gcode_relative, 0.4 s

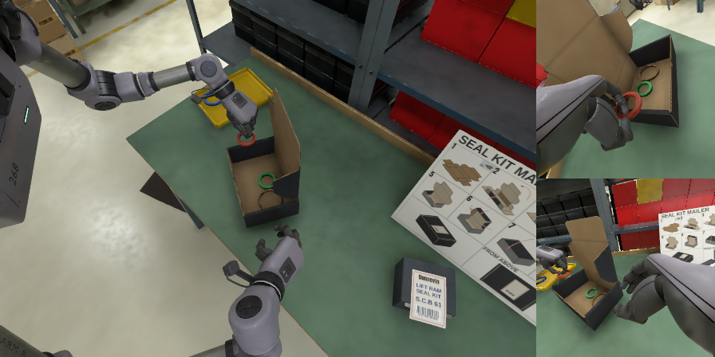R 432 -149 176, -13 70 -70, 96 28 10, 29, tips 15 25 124, 23 70 125, 5 69 125, -13 69 122, -33 70 109. L 449 231 104, 3 -3 -100, -58 81 -4, 0, tips 15 -35 108, 21 -53 109, 5 -45 62, -12 -42 56, -28 -40 51. Base. Camera 400 -399 841, 9 52 -85, 96 -27 -6

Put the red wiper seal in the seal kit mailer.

T1 G91 G1 X0.0 Y0.0 Z0.0 A0.0 B0.0 C0.0 S29.6
T2 G91 G1 X-15.0 Y-88.5 Z0.3 A0.1 B0.1 C-13.9 S0.0
